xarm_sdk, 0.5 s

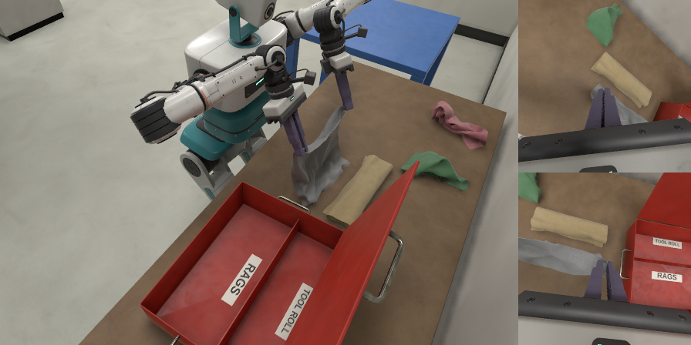R 408 -196 217, 45 -3 -89, 6 -100 7, 10. L 424 51 218, 46 -3 -89, 64 -68 35, 2. Base. Camera 704 -803 904, -38 53 -76, 81 59 1
right.set_servo_cartesian([407.6, -195.8, 216.7, 175.7, -26.5, 5.5])
right.set_gripper_position(64)
left.set_servo_cartesian([423.7, 51.3, 217.6, 158.5, -17.0, 49.9])
left.set_gripper_position(14)
base.move(0.0, 0.0, 0.0)

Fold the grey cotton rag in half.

right.set_servo_cartesian([369.2, -166.4, 186.3, 177.1, -20.3, 4.9])
right.set_gripper_position(38)
left.set_servo_cartesian([385.9, 80.8, 187.6, 164.1, -13.2, 48.4])
left.set_gripper_position(0)
base.move(-0.1, 0.0, 0.0)
